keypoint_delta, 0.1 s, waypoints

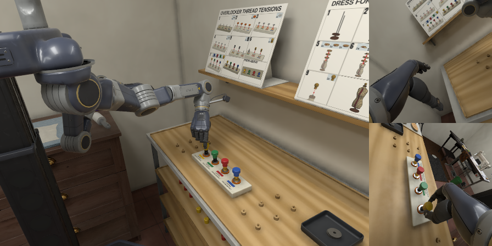R 48 501 889, 0 100 0, -18 0 -98, 12, tips 15 28 124, 15 65 126, 7 45 63, -10 43 56, -22 42 51. L -231 388 1188, 45 87 21, -78 50 -37, 96, tips 15 12 123, 21 -106 124, 4 -106 125, -13 -107 122, -28 -104 102. Base. Camera 589, -3 41 91, 100 8 0

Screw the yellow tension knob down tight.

R501500501495501489500501512t501502500i500498500m500500500r500500500l501500500 L501500501497499499498501499 B500500500
